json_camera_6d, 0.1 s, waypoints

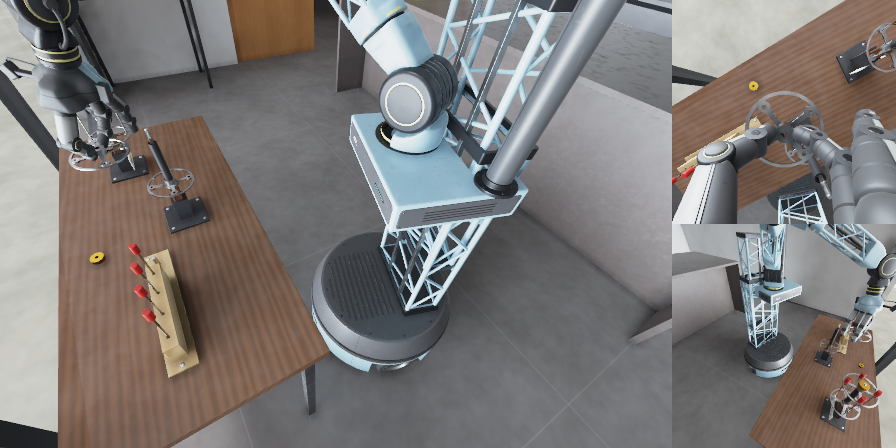R -512 -167 646, -26 63 74, 4 -75 66, 20, tips 0 -21 175, 30 102 174, 0 22 177, -30 95 176. Base. Camera 1422, 5 -66 -75
{"arm": {"position": [-0.512, -0.167, 0.646], "rotation": [-0.966, -0.200, -0.164, 0.045, -0.754, 0.656], "gripper": 0.020, "thumb": [0.000, -0.021, 0.175], "index": [0.030, 0.102, 0.174], "middle": [0.000, 0.022, 0.177], "ring": [-0.030, 0.095, 0.176]}, "base": [0.000, 0.000, 0.000]}

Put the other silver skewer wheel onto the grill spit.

{"arm": {"position": [-0.466, -0.209, 0.607], "rotation": [-0.964, -0.236, -0.122, 0.101, -0.751, 0.653], "gripper": 0.005, "thumb": [0.000, -0.005, 0.168], "index": [0.030, 0.107, 0.171], "middle": [0.000, -0.005, 0.165], "ring": [-0.030, 0.094, 0.176]}, "base": [0.000, 0.000, 0.000]}
